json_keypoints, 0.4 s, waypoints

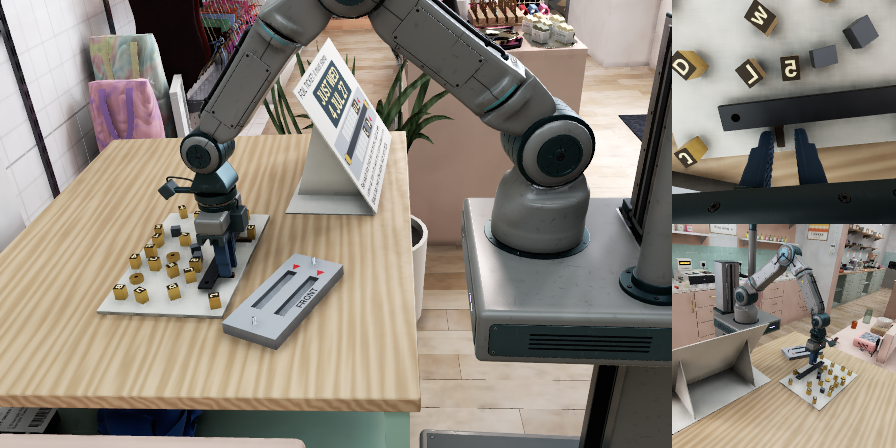R 584 20 30, 0 0 -100, -5 -100 0, 20. Base. Camera 253 916 629, 13 -86 -49, -99 -11 -6
{"arm": {"points": [583.8, 19.5, 150.3, 585.1, 39.8, 30.4, 583.2, 0.3, 30.2]}, "base": [0.0, 0.0, 0.000]}

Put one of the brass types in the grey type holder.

{"arm": {"points": [604.9, -8.8, 214.0, 607.1, 28.4, 94.1, 603.1, -44.9, 93.8]}}
